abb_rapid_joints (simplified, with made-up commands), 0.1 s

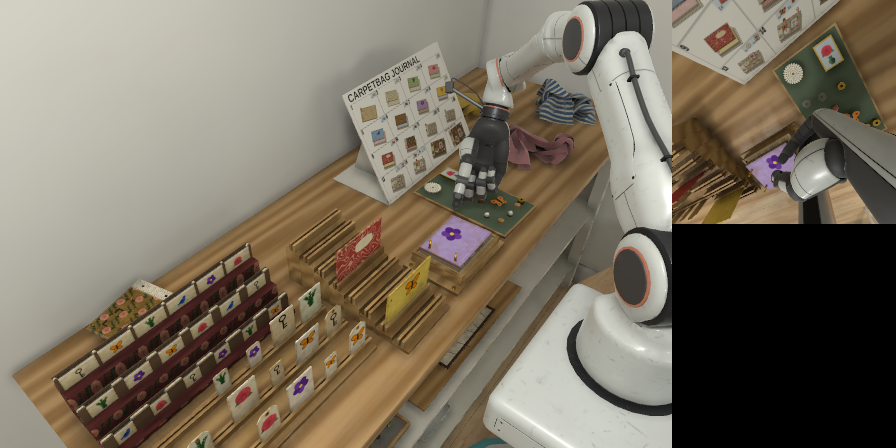R joints 45 55 72 -13 100 -11, 503 -269 914, -27 90 -33, 15 -30 -94, 3, tips 22 48 176, 22 84 178, 9 62 105, -14 57 94, -30 55 84. Torso joints 583. Base. Camera 62 594 1634, 53 -55 -65, -74 -67 -3
MoveAbsJ [44.7,54.9,72.1,-13.4,99.6,-10.7], v10, fine, tool0;
g_MoveTo 3.2;
Set_thumb [21.5,48.3,176.1];
Set_index [22.2,83.8,178.2];
Set_middle [8.6,61.9,105.0];
Set_ring [-13.9,57.2,94.0];
Set_little [-30.5,55.2,84.4];
Set_torso [582.6];
Set_base [0.0,0.0,0.0];

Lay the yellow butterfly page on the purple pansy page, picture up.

MoveAbsJ [46.1,48.3,84.0,-1.3,90.0,-22.4], v500, fine, tool0;
g_MoveTo 3.7;
Set_thumb [22.3,47.7,176.1];
Set_index [22.0,83.7,178.2];
Set_middle [8.4,62.1,104.9];
Set_ring [-13.9,57.2,94.2];
Set_little [-29.6,55.8,83.9];
Set_base [0.0,-0.1,0.0];
